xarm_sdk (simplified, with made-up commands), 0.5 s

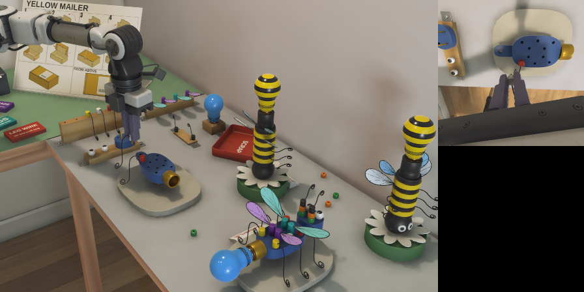R 603 -24 903, 0 0 -100, 24 -97 0, 11. Base. Camera 135 -984 1493, 52 69 -51, 80 -60 0
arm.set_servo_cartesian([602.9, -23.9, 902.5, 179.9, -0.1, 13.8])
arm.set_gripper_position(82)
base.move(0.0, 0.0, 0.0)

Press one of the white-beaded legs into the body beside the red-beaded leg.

arm.set_servo_cartesian([611.9, -76.4, 869.5, 179.6, 0.4, 0.6])
arm.set_gripper_position(2)
base.move(-0.2, -0.1, 0.0)
